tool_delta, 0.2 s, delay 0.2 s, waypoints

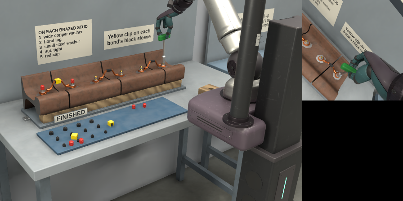R 82 493 1826, 2 100 -1, -79 2 61, 14, tips 15 33 124, 23 61 125, 7 62 124, -10 43 56, -22 42 51. Base. Camera 1539, 2 41 91, 100 -4 0

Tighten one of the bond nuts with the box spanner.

R499501508498501477486t504531486i498484494m498488495r500500500l501499500 B499500500
